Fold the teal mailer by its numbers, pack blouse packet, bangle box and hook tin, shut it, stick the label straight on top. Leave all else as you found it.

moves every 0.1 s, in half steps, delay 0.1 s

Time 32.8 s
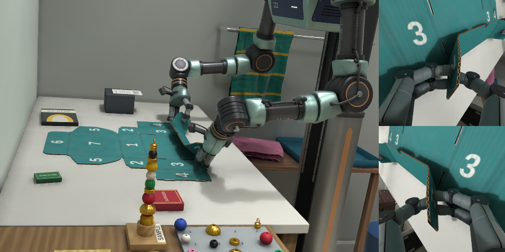C515 R502605651510572431445562556000t500479629i512494628m488496625e571546708 L520606574478572566525439575000t500523629i512507627m488505625e607546555

R502506500483482512500m500492495 L502506500510518517500
R504504500
hold
hold
hold
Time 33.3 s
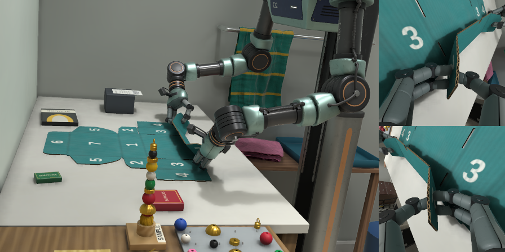C515 R502606651513566426436563544000t500479629i512495628m488497625e569545709 L520606574479566572538437568000t500522629i512507627m488504625e606546553

hold
R504506500489484507500 L502506502507516513500
R504508500478470516500 L504506500512530523500
R502506500476464522500 L502506500511538529500
R504504498480464524500 L502504502507538531500
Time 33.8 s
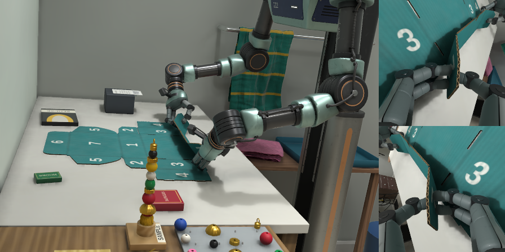C515 R502606651518561423429562532000t500479629i512495628m488497625e566545708 L520607574481561577549438561000t500522629i512506627m488504625e603546552

R504502498481462526500 L502502504505538533500
R504502498483462529500 L502500504503538532500t500495499i500503498
R506500499485462531500 L502498504501538532500
R508498499487464531500 L503496506499538534500
R508498499489464533500 L505494507497536536500
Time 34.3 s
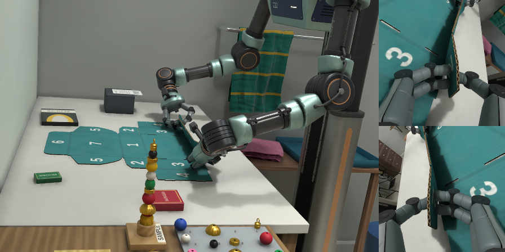C515 R503606651532554422410543493000t500480629i512496628m488496626e557545705 L520607575494554584583457534000t500522630i512505627m488505625e593545551

R510496497491466535500 L505492509492534537500
R512494497494472542500 L507490509486528539500
R514492497496480546500 L511490507484522541500
R514492497497484548500 L511490507482518544500m500506495
R512492497500484546500 L509492507480518542500
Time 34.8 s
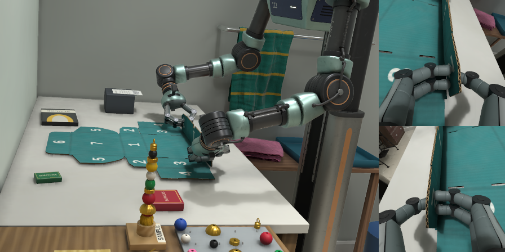C515 R504605651532560426405513470000t500480629i512496628m488496626e561545706 L521606575496560580598486515000t500522630i512505627m488506624e596546552

R505494492504474539500 L501492508479526534500
R497496488509464529500 L491494509480534524500
R490494483514460525500 L483494510478540518500
R490494483514460525500 L483494510476542516500
R494494483511460527500 L487494513478542518500
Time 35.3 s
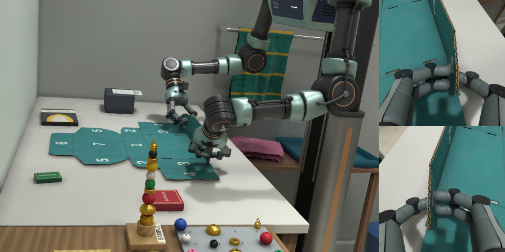C515 R504604650529572437416487447000t500480629i512496628m488496626e564547702 L521605577497572569599514490000t500522630i512506626m488506624e598547556

R498496482509458527500 L491494515480542520500
R500496480507458527500 L490494517482542520500
R498498478505458527500 L488494519484542521500t500493497i500502499m500506496
R496498476505456527500 L486496519484544521500
R496500476505458527500 L488496519484542521500
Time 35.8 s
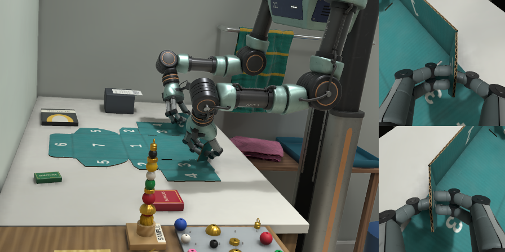C515 R503603646531584456450475417000t500480628i512496628m488496626e562548688 L518604580508584553582525448000t500522630i512506626m488506625e590548568

R498500478505458527500 L488496519484542521500
R500498478504458526500 L490498517484544523500
R502498478497460528500 L494498518489542527500
R506500480489460527500 L498498518497540530500
R510500483485460529500 L502500518503542530500
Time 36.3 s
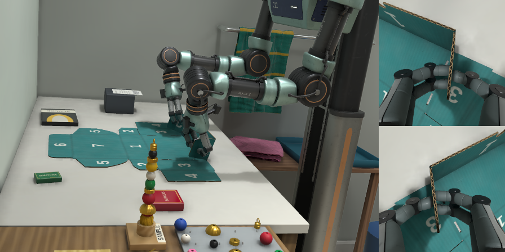C515 R502603642525591467485470406000t500480629i512496628m488496627e564547680 L515603583508591540555530422000t500522630i512505627m488506626e588547577

R510502483483462529500 L504500518503540530500
R510502483481460526500 L504500518503540530500
R510502483481460526500 L502502518503542532500
R510502483483460527500i500494497 L502502518505542531500
R510500481481460526500 L502502518505542531500i500506496m500508492
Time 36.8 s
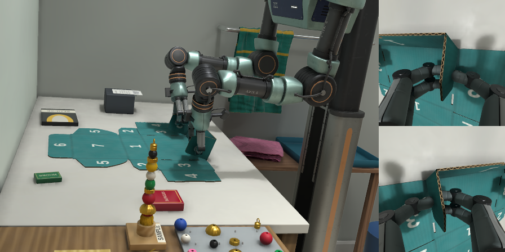C515 R504602638517591463526459412002t500479629i512498629m488498628e571548678 L515602588498591540516540410003t500523630i512503628m488504627e594547582

R512500481480458524500 L506500517507542529500
R513500485480458520500 L508500517509544527500
R513502489483464514500 L507502515510538521500
R509502491485472509500 L505502511509528515500
R507502493491484505500i500492494m500488488 L503502506507516509500
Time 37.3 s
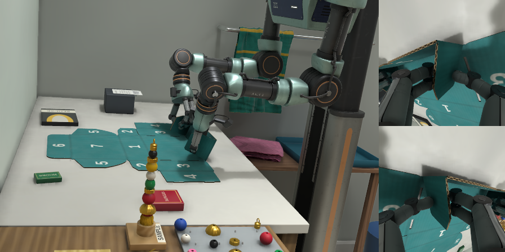C515 R506602635515588455563456436003t500478628i512499631m488499630e574548679 L516603592493588547472543414005t500524630i512502629m488502629e597548583

hold
R504500496496498502500 L502500504
Rt500508499
hold
R502500496496500500500t500506499i500494495m500491491 L502500504502500500500t500494500i500506497m500508492
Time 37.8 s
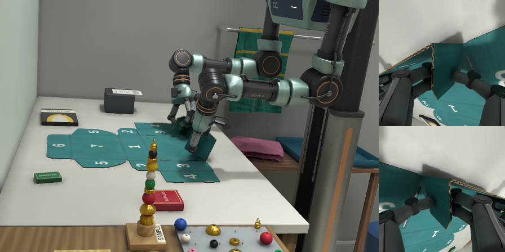C515 R506603634516587454567456440004t500478628i512499630m488499630e574548679 L516603592493587548467544416005t500524629i512502629m488502629e597548582

R500500498500510496500t500502500i500498499m500497498 L500500500500492496500t500498500i500502499m500503497
R498500502505520492500t500499500i500501500m500501500 L498498496499482490500t500501500i500499500m500499500
R495500506511532489500t500498500i500502500m500502500 L499498492498470484500t500502500i500498500m500498500
R493498509515540485500t500496500i500503500m500503500 L497498488494460479500t500503500i500496500m500497500
R491498511518544484500t500495500i500505500m500505500 L495498485492456479500t500505500i500495500m500495500
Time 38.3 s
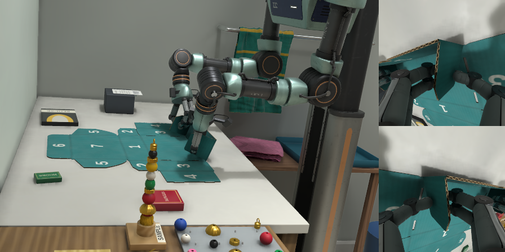C515 R505603636513590458548457423008t500476628i512501630m488501630e575548678 L515603590494590544491543410010t500526630i512500630m488500629e596548583

R489496513518544484500t500490501i500516500m500516500 L496498484492456477500t500510500i500484500m500484500
R492498517516542479500t500484506i500526500m500526500 L500500480495458473500t500514504i500474501m500473501
R494502522517540473500t500481511i500521500m500521500 L504502476497460470500t500517511i500478501m500478501
R494504526517540471500t500493507i500516500m500516500 L506504474499460468500t500507509i500483501m500483501
R495502528515540471500t500502501 L509504473499458468500t500497502
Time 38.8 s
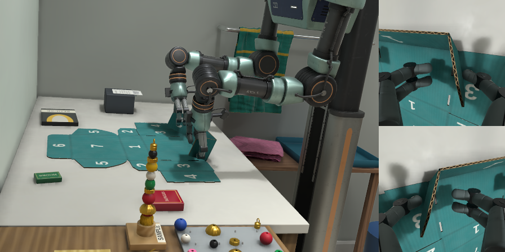C515 R503603640517592466511464407050t500457637i512524631m488525630e571548678 L515603585500592538531536412051t500544637i512476631m488476631e593548582

R497494528513540471500t500508495i500505500 L511496473501458468500t500493496
R497484528511540473500t500508493 L509484473503462470500t500493494
R493470529506534476500t500506494 L507468471504468476500t500493493
R485458529502528480500t500504497 L501458468506472482500
R475456530504538482500 L492456461504460482500t500497497
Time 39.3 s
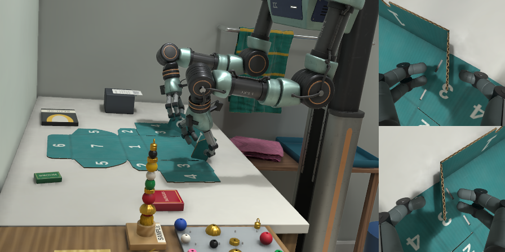C515 R501599647528590467471475408047t500467630i512531631m488531630e563548684 L517599577510590542567525430048t500534632i512469631m488469631e589548572

R465462531508556483500 L482462456502444482500
R457474528512576483500 L474474455498424478500
R456486524514588481500 L472488459496412476500
R456492524516592479500 L470494459494408475500
R454496522516594479500 L468494459494406475500
